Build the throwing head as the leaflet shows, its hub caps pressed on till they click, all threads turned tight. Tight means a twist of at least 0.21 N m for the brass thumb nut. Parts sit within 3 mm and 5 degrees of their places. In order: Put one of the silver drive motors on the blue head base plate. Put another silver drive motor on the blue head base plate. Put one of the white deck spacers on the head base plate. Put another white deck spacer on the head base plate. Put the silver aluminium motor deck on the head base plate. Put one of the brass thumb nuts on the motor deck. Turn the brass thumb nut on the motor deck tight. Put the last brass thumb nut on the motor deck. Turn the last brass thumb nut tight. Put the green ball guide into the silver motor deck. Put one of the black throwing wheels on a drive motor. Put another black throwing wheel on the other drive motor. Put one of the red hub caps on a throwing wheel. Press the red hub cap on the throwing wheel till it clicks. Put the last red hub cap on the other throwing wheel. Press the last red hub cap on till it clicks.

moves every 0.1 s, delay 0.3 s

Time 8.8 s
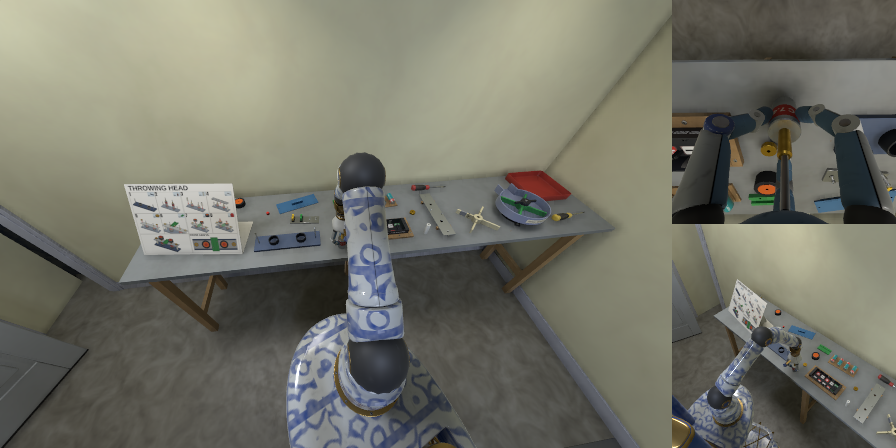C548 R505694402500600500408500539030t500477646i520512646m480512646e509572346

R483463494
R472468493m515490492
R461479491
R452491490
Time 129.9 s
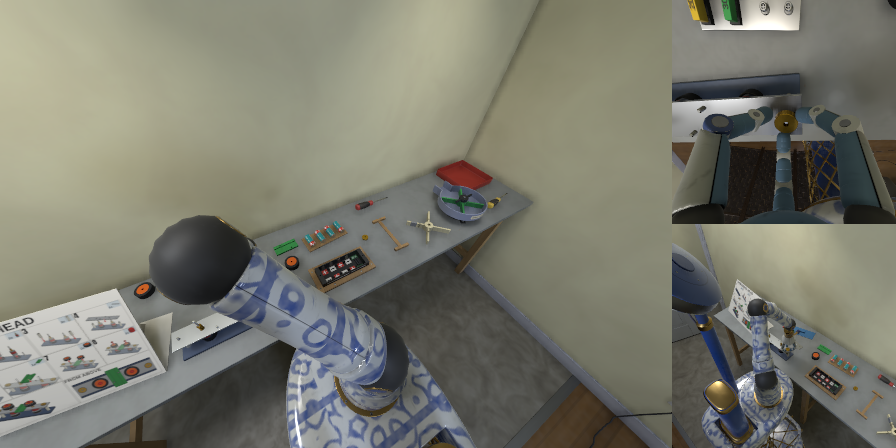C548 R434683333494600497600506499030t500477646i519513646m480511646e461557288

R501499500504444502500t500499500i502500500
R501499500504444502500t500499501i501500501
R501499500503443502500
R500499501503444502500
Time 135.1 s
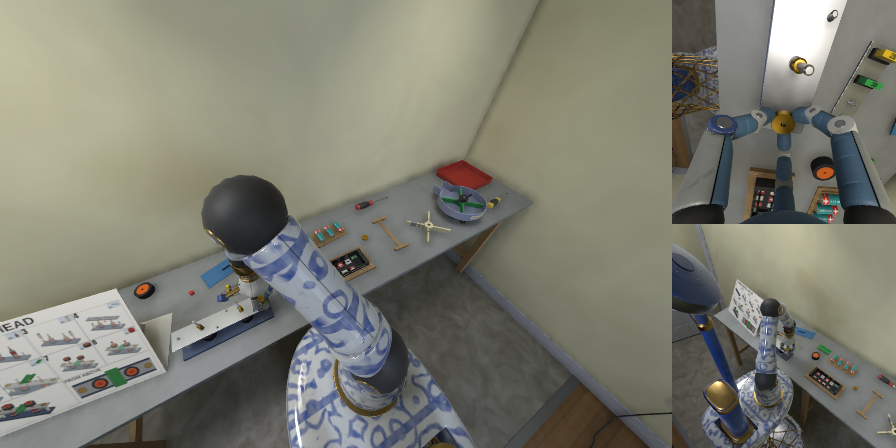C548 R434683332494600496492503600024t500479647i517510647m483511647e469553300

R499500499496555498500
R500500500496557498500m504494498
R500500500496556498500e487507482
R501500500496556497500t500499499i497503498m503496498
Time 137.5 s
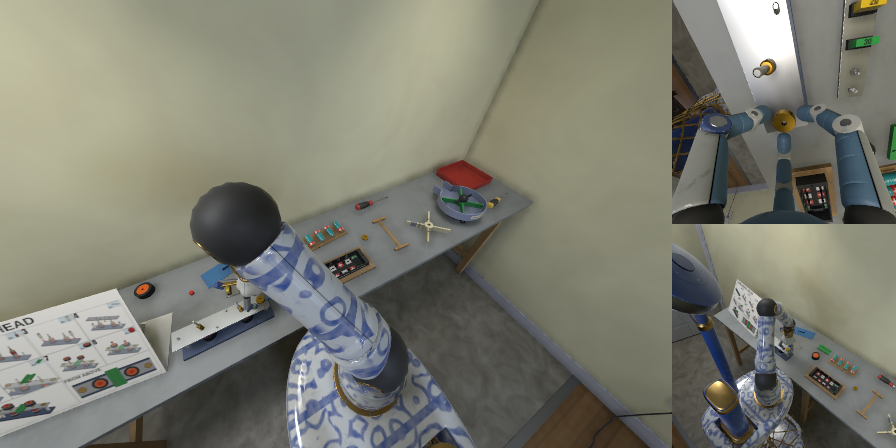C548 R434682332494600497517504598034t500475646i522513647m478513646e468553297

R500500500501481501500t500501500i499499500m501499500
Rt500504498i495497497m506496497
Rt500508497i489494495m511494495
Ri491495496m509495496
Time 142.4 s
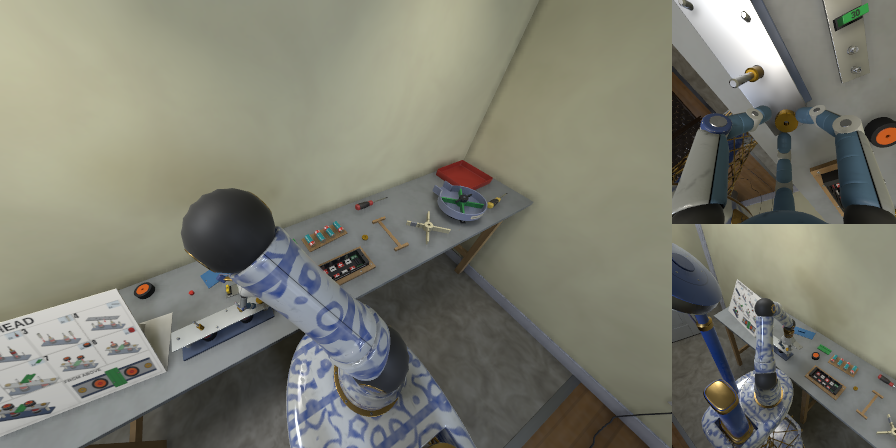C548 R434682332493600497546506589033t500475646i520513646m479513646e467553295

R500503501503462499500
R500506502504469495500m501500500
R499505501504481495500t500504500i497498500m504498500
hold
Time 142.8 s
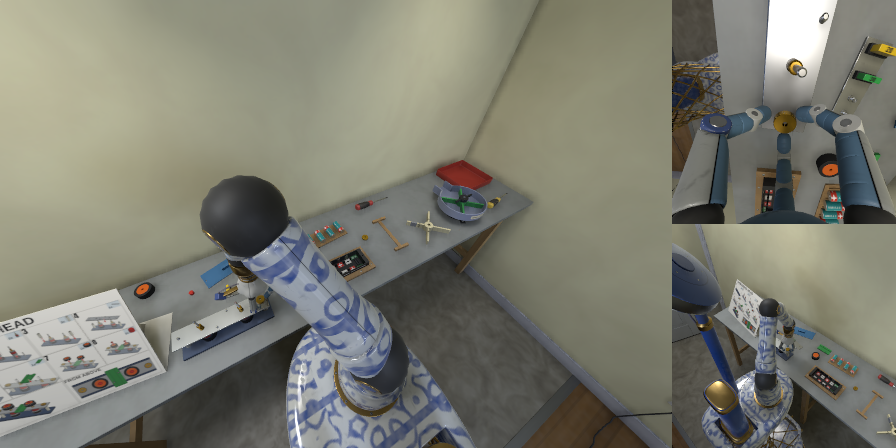C548 R434682332493600496481502598034t500475646i521512646m478513646e470552300

R501500500500499500500t500504500m504498500
Rt500504500i497498500m504498500
Rt500504500i497498500m504497500
Rt500499500i497498500m499500500
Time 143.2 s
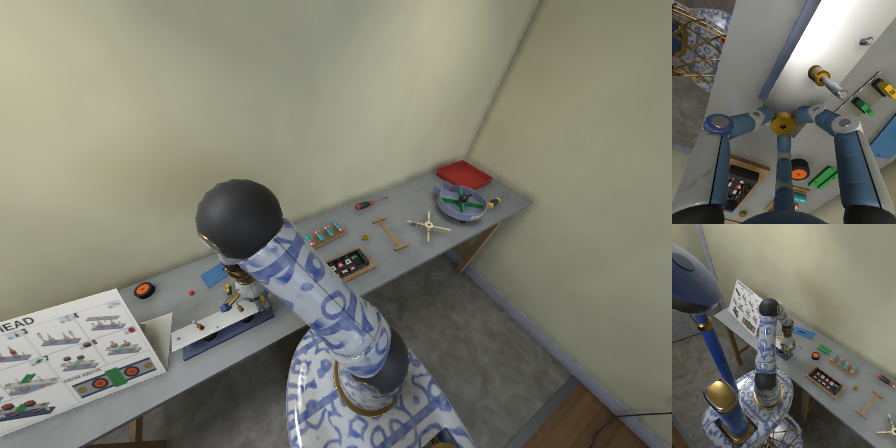C548 R434684332500600500452500588029t500478646i519511646m481511646e468554299

R499500500t500506497i492495496m509494495
Rt500516492i481489488m521488487
R500500500t500525487i472484480m530483479
Rt500524487m530483479
Rm529483479
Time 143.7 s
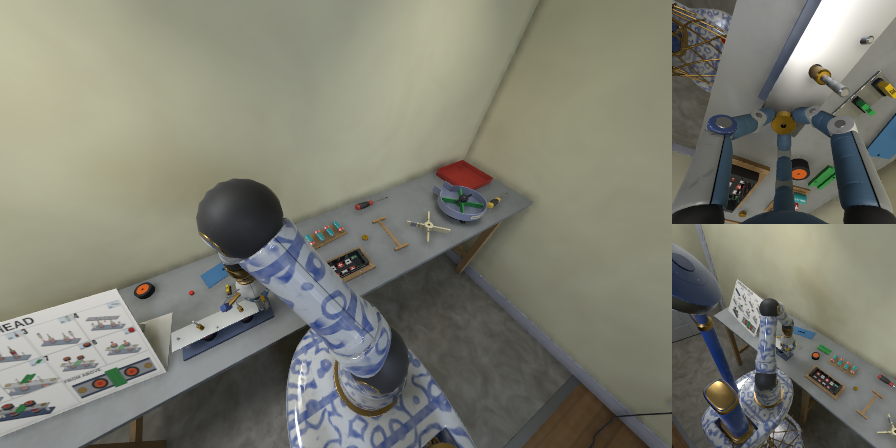C548 R434684332499600499452500588024t500480646i516509646m483510646e468554299

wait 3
R500499501501508500500
R499499501501515500500
R499499501500518500500
R499499501500518500500i472487481m527481480
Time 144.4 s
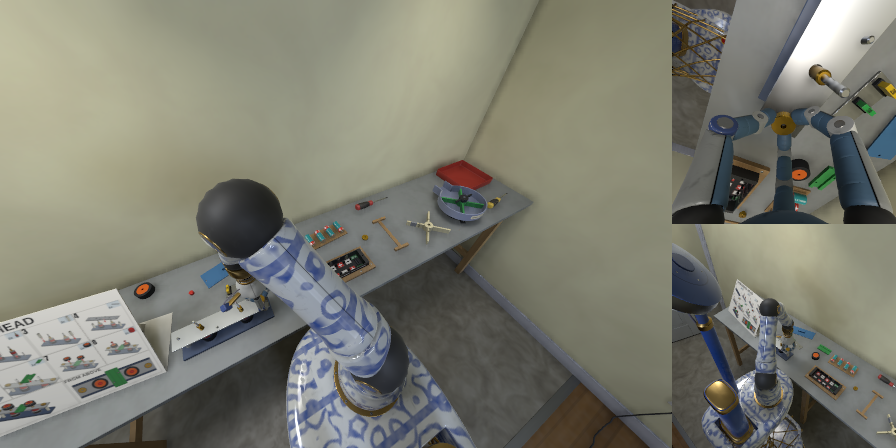C548 R434684332499600499452500588020t500481646i515509645m484510646e468554300

R499499501500518500500
R498499501500518500500i469490481m524479481
R498499501500514500500m522477481
R500499501500509500500i470493481m523475479
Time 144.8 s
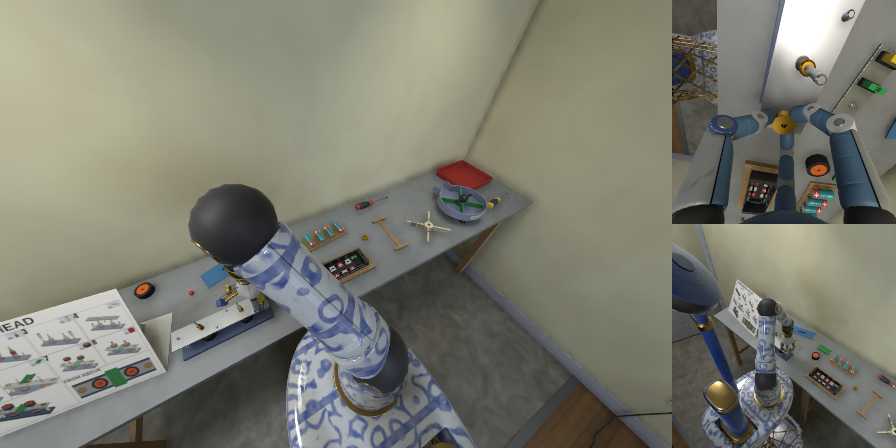C548 R435684333500600500478500597021t500481646i518505645m487512645e466554298

R500499501500507500500
R500499500500506500500t500524486i470495482m522473479
R500499500500506500500
R500498501500507500500i470497482m521471478
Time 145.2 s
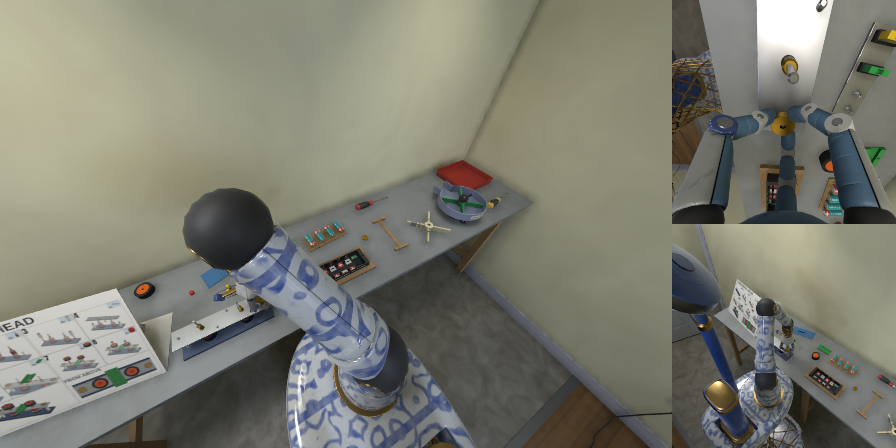C548 R434684333500600500496500600020t500481646i517503645m487514646e465555296

R500498501500507500500
R500499501500507501500i469499482m520470478
R500500500500499500500
Ri469500483m520468478
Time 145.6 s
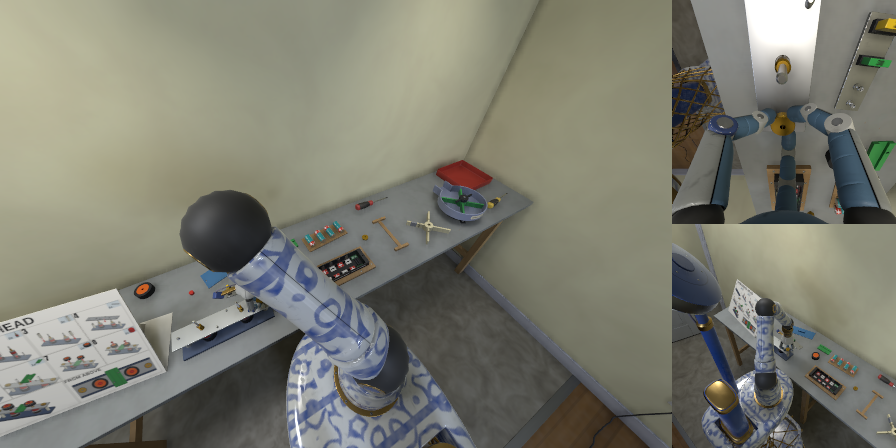C548 R434684333500600500503500600020t500481646i516503645m488514646e465555295

hold
Ri470501484m520467478
hold
Rt501518490i476499488m518474483
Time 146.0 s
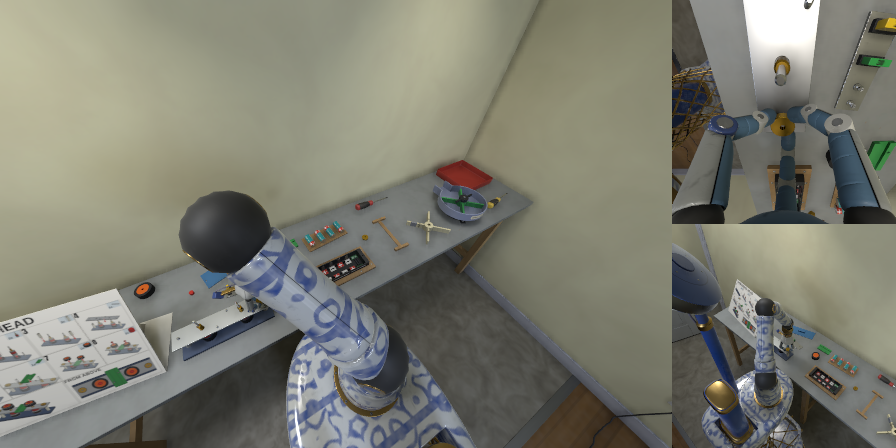C548 R434684333501600500504500600020t500482645i516504644m487514646e465555295

Rt500506497i492499497m507492496
Rt500499500i501500500m500500501
Rt500499500i501501500m499500500
Rt500499500i500502500m498500500
R500500500t500499500i500502500m497500500
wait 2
Ri500501499
R500499500m499500500
R500497500
R501493500
R501487500
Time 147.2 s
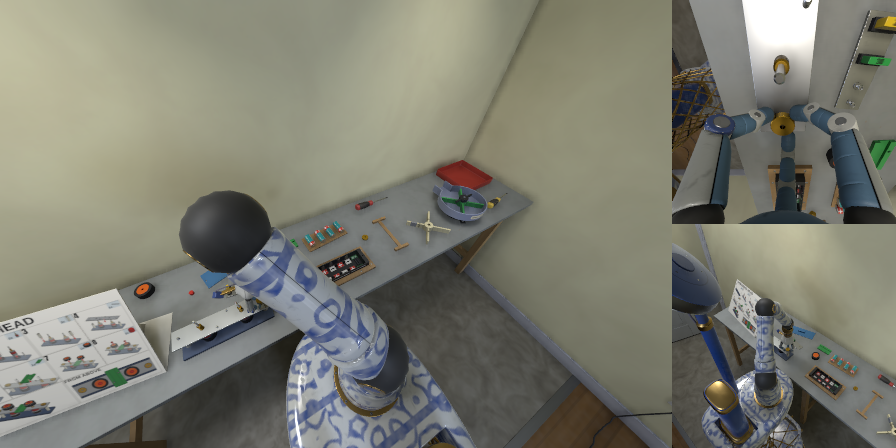C548 R434684333500600500504500600026t500478646i519505645m484516646e465555295

R500476500
R500466500i501502501m498499500
R503466502500499500500t500499500i501504502m497498500
R508472506500497500500t500496501i503506502m495498501
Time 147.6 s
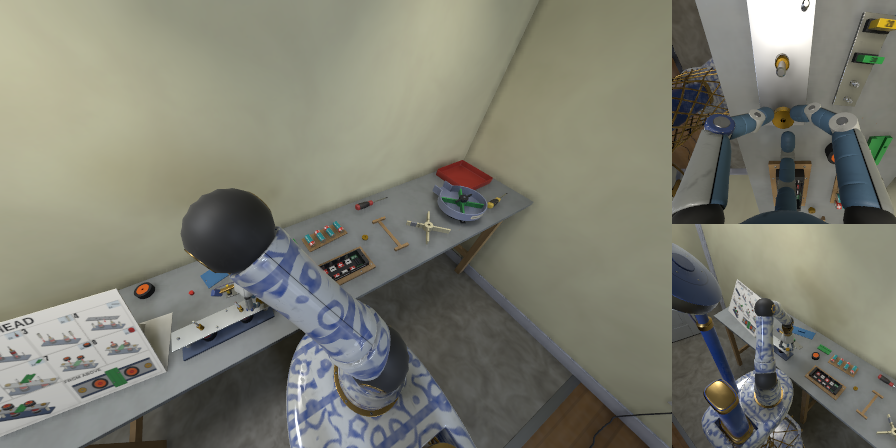C548 R434680333500600500504500600027t500478646i519506644m483516646e467553294

R516485514500494500500t500490500i508508501m491502500
R525497521500491499500t500490500i508507500m491503500
R533504528500488500500i506505500
R539506533500486500500
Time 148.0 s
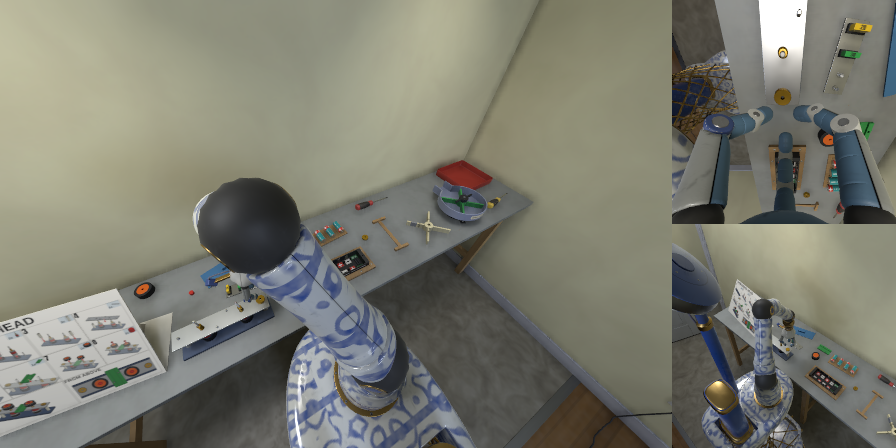C548 R437666335500600500501500600032t500475647i521510646m480514646e475547291

R542507535500485500500
R542508535501485500500
R542508534501485500500
R543507535501485499500
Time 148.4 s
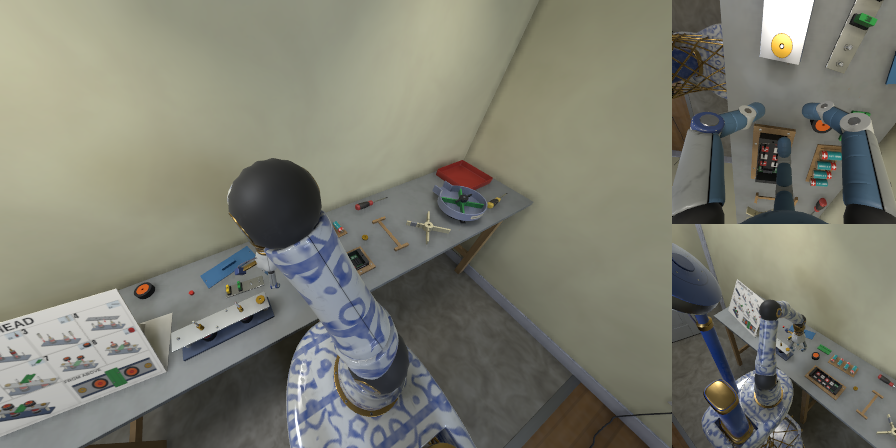C548 R452668347500600499482501598049t500467646i528516646m472517646e480546297

R542507535501484499500
R542508535500484500500
R543508535500485500500
R542507535501485500500
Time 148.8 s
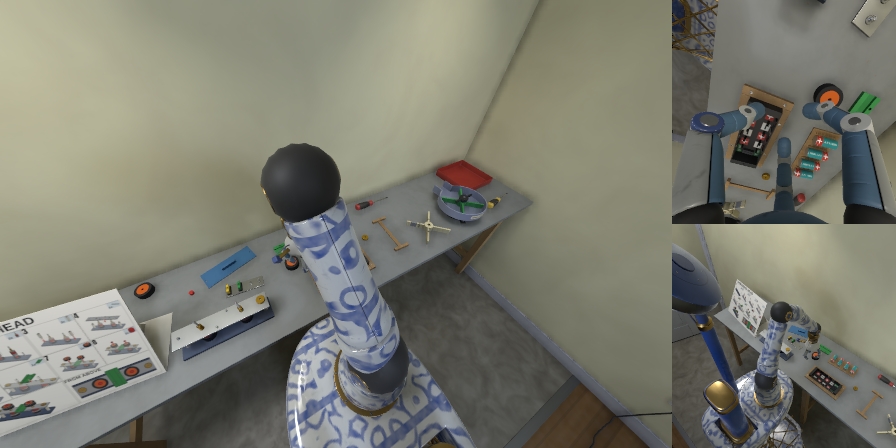C548 R471671362500600500460500592050t500467646i528516646m472517646e486548308

R541507534501485500500
R542507535501485499500
R542507535501484499500
R542507534501484500500e519516525
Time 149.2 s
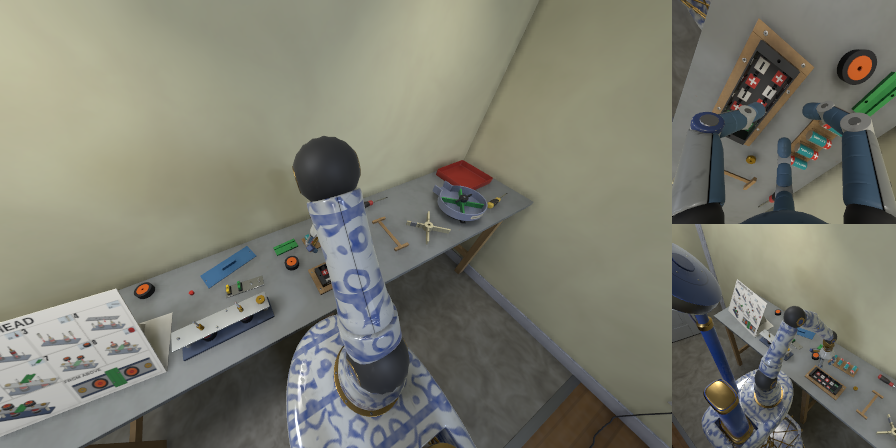C548 R490675377499600499440500580050t500467646i528516646m472517646e493552321

R542508535501485500500
R542508535501485500500
R542507534501485500500
R541509533501486500500
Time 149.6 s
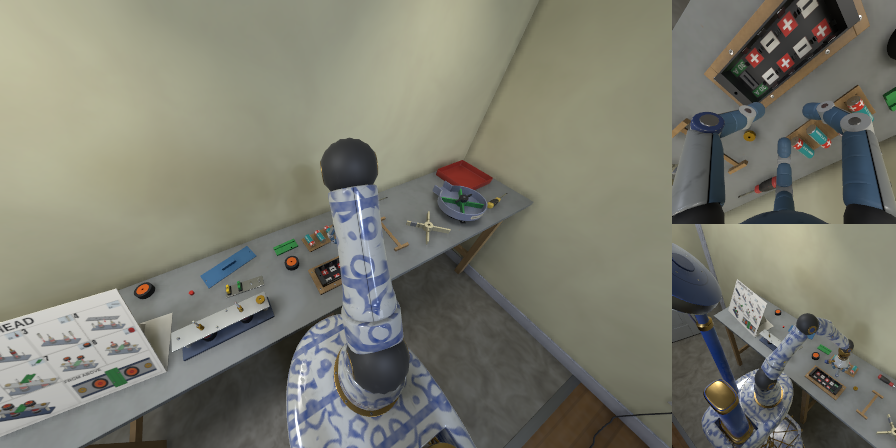C548 R506678390500600499424500565050t500467646i528516646m472517646e502558332

R534516528501488500500
R525522522501490500500
R515523513501494499500
R506521506
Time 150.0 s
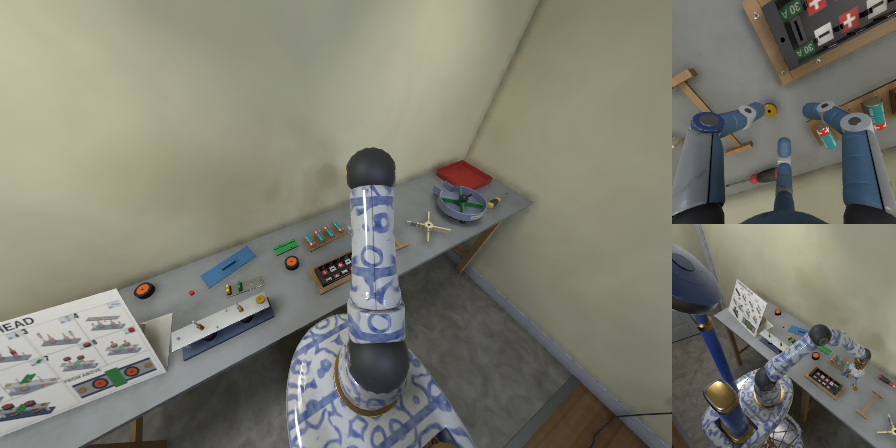C548 R527683407500600499411500545050t500467646i528516646m472517646e513568343

R502514502501499500500
R501508500
R500503500501500500500
hold
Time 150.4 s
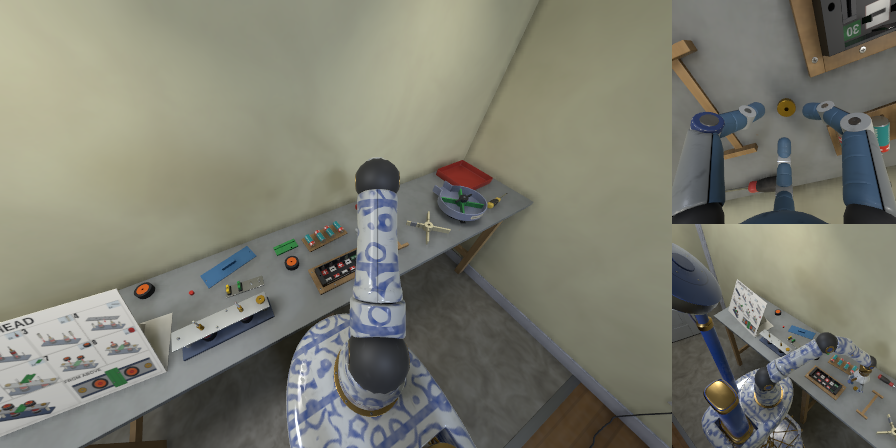C548 R533692412500600499407500538050t500467646i528516646m472517646e519578350

hold
hold
R499505500
R497511500t500502500i499499500m502499500
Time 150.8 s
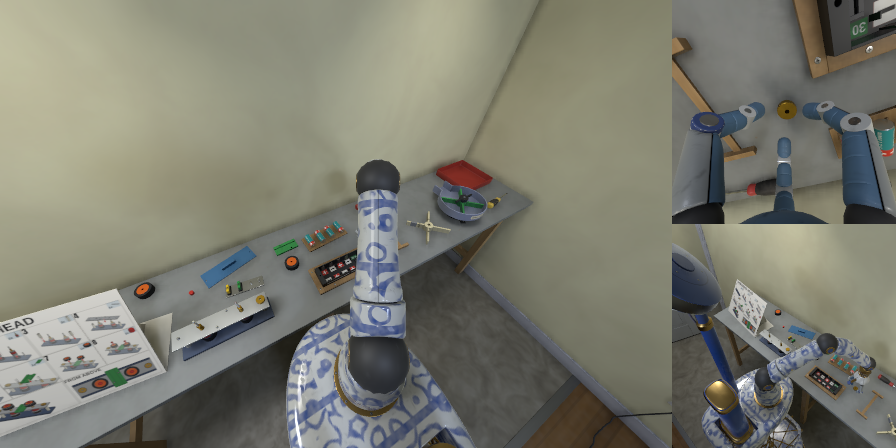C548 R533694412500600500407500537050t500467646i528516646m472517646e519579350

R497516500t500504500i497498500m504497500
R498517500t500504500
R499513499t500501500
R500508500t500506499i493496498m507496498
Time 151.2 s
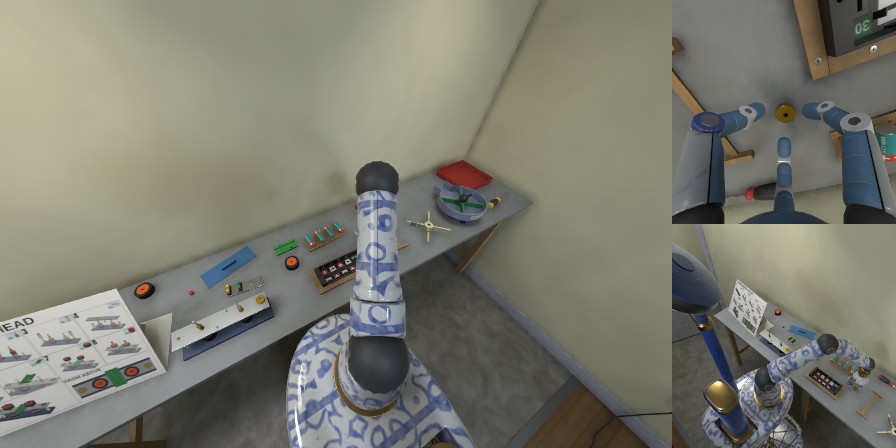C548 R532697412500600500407500537048t500468646i528516646m473516646e519580351

R500503500t500501500i499499500m501499500
Rt500505499i494496498m507496498
Rt500499501i502501501m497502501
Rt500501501i500500501m500500501
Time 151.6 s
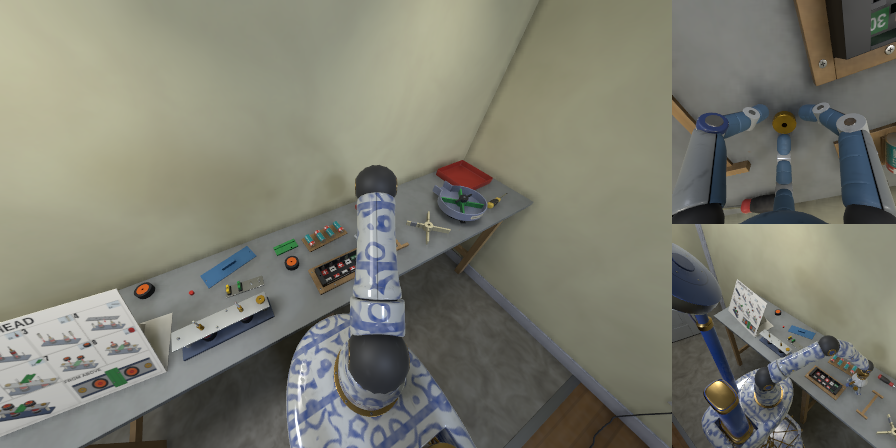C548 R532702412500600500407500537036t500473646i522513645m478513646e519584353

Rt500503501i499499502m502499502
Rt500505500m503498501
Rt500505500i496498500m504498500
Rt500505500i495497500m504498500
Rt500502499i496498498m504498498
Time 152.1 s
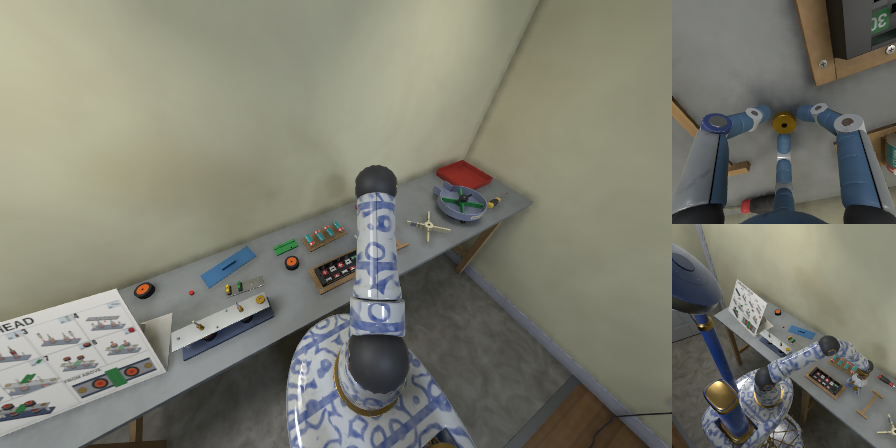C548 R531702412500600500407500537034t500475647i522513646m479512647e519584353

Rt500506497i492496496m509495496
Rt500509496i488494494m513492494
Ri489494495m512493494
Ri489494495
